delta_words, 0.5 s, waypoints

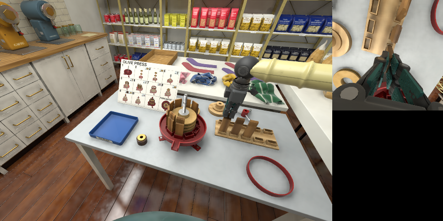R 308 442 505, 0 100 -1, -31 -1 -95, 8. Head 11 40. Camera 1354, 0 64 77, 100 0 0

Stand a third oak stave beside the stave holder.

R down 13 close 8 E501500
